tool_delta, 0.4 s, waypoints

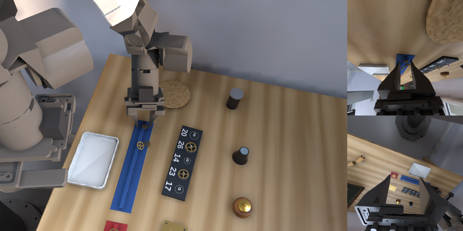R -191 410 180, 3 100 1, -8 -1 100, 75. L -16 614 382, 3 82 -57, 100 3 9, 27. Camera 633, 8 83 55, 100 -9 0

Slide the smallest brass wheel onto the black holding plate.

L500500500500500500492
